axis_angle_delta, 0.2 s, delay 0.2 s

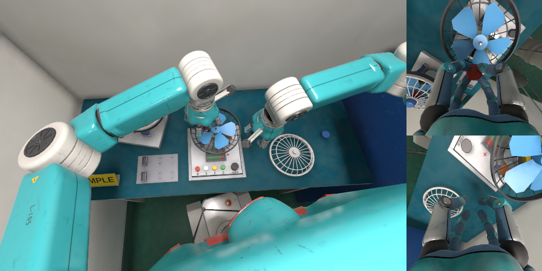R 332 -127 162, 8 -3 -100, 94 -33 8, 27, tips 0 -22 123, 19 0 123, 0 19 124, -18 0 123. L 394 35 198, 0 0 -100, -47 -88 0, 18, tips 0 16 122, 16 0 121, 0 -16 121, -15 0 121. Base. Camera 168 91 694, 37 -9 -93, -29 -96 -2

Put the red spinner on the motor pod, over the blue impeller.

right position: -2.3 -5.1 -2.4; rotation: 0.18 0.38 -0.91 5.6; gripper: 0.2; thumb: 0.0 1.3 -0.5; index: -1.7 0.0 -0.8; middle: 0.0 -1.7 -0.8; ring: 1.7 0.0 -0.8
left position: 0.0 -4.2 -1.2; rotation: -0.90 -0.07 0.42 0.2; gripper: 0.3; thumb: 0.0 -2.4 -1.6; index: -3.3 0.0 -2.5; middle: 0.0 3.3 -2.5; ring: 3.1 0.0 -2.3
base: 0.0 0.0 0.0
